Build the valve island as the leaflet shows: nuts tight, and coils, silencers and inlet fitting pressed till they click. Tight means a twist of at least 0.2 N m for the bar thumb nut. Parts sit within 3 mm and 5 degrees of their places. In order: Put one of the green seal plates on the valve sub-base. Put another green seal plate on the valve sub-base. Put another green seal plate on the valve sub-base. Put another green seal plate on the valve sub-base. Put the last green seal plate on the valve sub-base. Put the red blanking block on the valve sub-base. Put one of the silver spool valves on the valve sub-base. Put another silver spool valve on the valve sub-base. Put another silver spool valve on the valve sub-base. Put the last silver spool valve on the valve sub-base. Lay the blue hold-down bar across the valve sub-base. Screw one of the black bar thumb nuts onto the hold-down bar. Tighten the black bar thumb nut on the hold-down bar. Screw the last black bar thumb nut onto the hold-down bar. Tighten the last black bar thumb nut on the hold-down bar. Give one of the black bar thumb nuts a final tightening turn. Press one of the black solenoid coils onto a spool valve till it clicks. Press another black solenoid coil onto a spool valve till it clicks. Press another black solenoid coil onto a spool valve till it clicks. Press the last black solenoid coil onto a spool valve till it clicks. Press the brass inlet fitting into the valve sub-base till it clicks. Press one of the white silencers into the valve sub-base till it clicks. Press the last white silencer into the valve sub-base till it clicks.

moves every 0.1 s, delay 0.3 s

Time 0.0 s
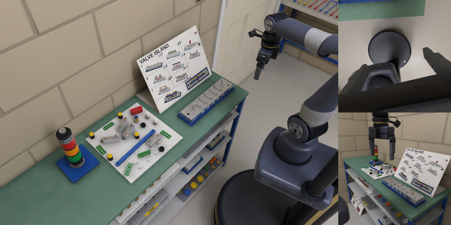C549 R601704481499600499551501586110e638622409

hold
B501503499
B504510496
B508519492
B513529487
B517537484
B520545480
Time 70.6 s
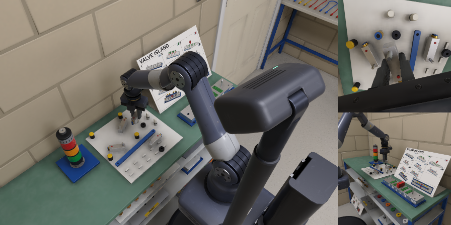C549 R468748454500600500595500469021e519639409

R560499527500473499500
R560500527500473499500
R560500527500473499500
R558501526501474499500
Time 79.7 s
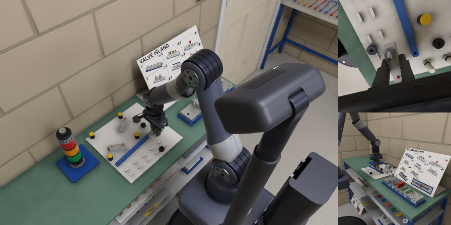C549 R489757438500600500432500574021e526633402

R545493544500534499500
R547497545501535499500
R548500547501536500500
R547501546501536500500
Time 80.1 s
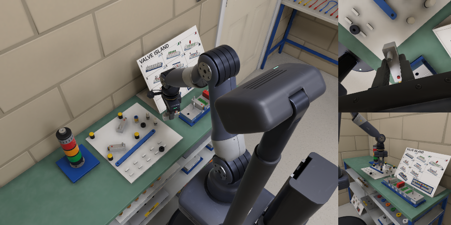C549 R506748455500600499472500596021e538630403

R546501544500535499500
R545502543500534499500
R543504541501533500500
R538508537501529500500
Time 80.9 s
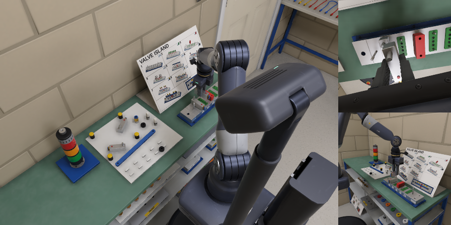C549 R544752492500600499566501575021e552640427

R500510499
hold
hold
hold
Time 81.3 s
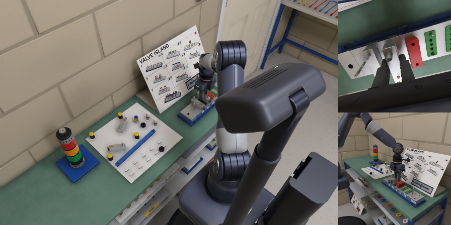C549 R545761494500600500570500572021e552644432

R500500499
R500501499
R500503499
R500504499
R500504499
R500503500
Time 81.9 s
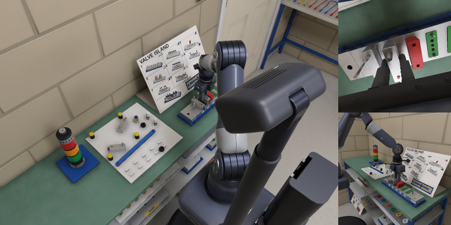C549 R545761494500600500570500572021e552645433

R500504499
R500504499
R500503499
hold
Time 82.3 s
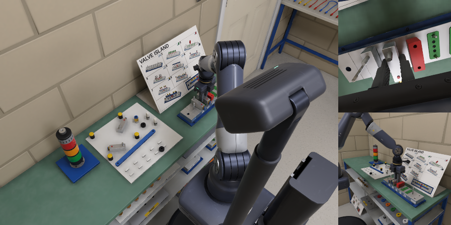C549 R545763494500600500569500572021e552645433

hold
hold
R500499499500500500510
R500499499500500500506
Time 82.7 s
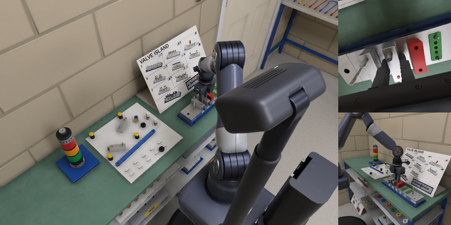C549 R545765494500600500570500572021e552646434

hold
hold
hold
hold
R501490500
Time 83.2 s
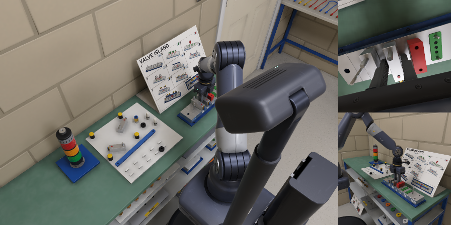C549 R545765494500600500570500572027e551646434

R500479499
R497465498500498500500
R491460495500494500505
R473471489500483500500
R454487483499473500500
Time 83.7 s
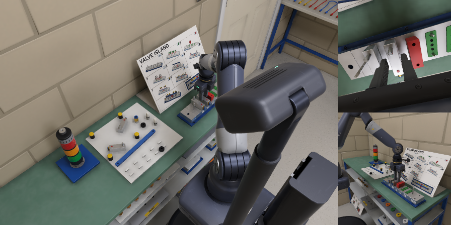C549 R545759494500600500569500572027e552644432

R444496480499468499500
R440499479500465500500
R441501478500465500500
R441501478500464500500
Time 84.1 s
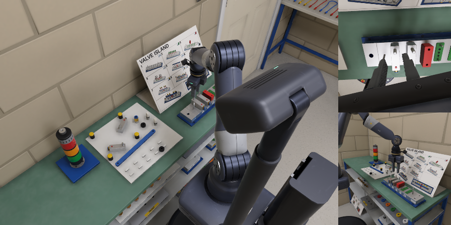C549 R531748489500600500545500589032e548638424

R440501477500464500500
R439501477499464501500
R439501478499464501500
R441501479500465500500
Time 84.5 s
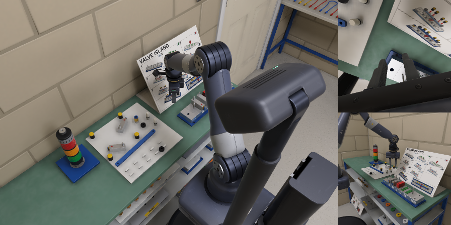C549 R505748479501600500493500600032e536638419

R441502478500465500500
R441504478500465501500
R444507479500466501500
R448510481500469501500
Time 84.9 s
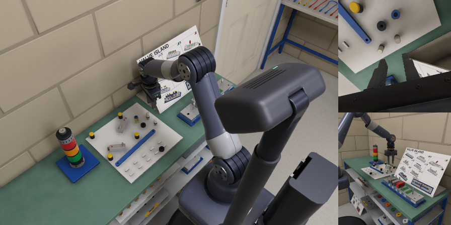C549 R478749470501600500442500582032e524641417

R455516483500473500500
R464521487500479500500
R479520492499487501500
R492516496499494501500
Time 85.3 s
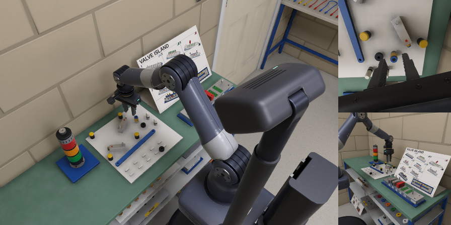C549 R454753461500600501410500544032e510648415

R499509499
hold
hold
hold
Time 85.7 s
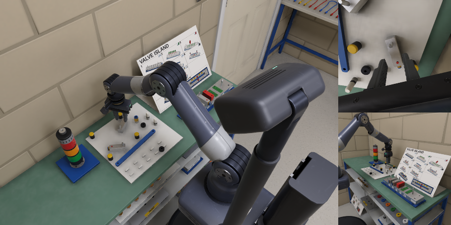C549 R446762458500600500404501528032e502655416

hold
hold
R502499500
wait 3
R501506499
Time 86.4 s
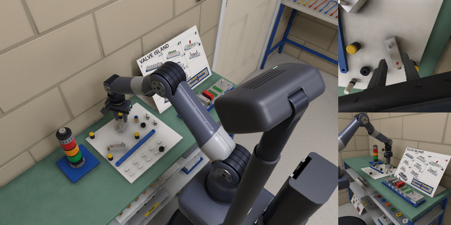C549 R446762458500600500404500528032e502655416

R501513498
R501519498
R500522499
R501518500
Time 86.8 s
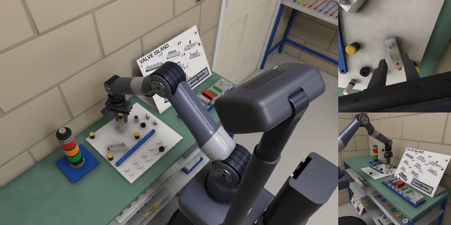C549 R446764458500600500404500528032e502656416

R501511500
R501505500
hold
hold
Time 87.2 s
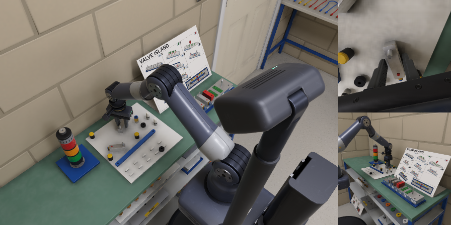C549 R446772458500600500404500529032e499660418

hold
R501499500501501500468
hold
hold
hold
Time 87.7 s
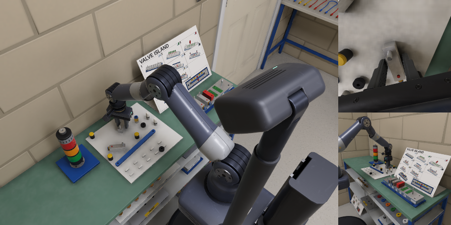C549 R446773458500600500404500529032e498661418

hold
hold
R502488500
R504476501500501500500
R512462504500505501500
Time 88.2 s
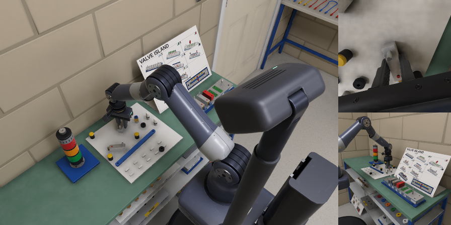C549 R446773458500600500404500529021e498660418

R521455508499510500500
R535457514499517500500
R546467520500523500500
R555477524500528500500
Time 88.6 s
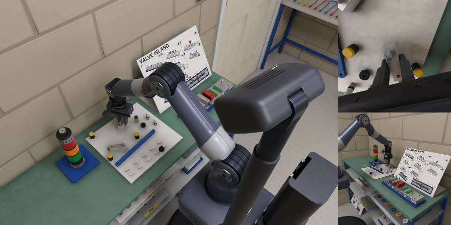C549 R448764458500600501405500532021e502655416

R558487526500530500500
R561494527500531500500
R562497527500531499500
R563499527500532499500
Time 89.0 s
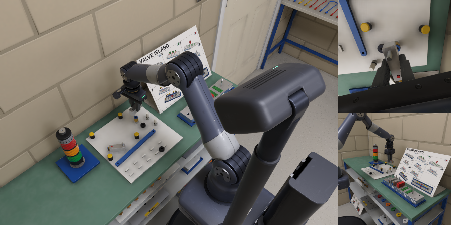C549 R466749467499600500421500561021e516644416

R563500527500532500500
R563499528500531500500
R562499528501531499500
R562499528501532499500
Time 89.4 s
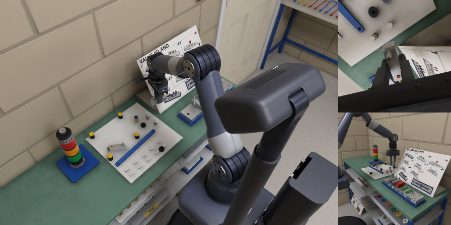C549 R496748480500600500464500593021e532640421

R563499527500532500500
R563500527500532500500
R559502526500530500500
R558505525500530499500
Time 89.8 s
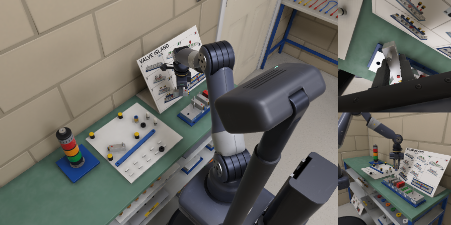C549 R520748491500600500504500600021e541640425

R553509523501527499500
R544518519501522499500
R534525515500517500500
R518525508500509500500
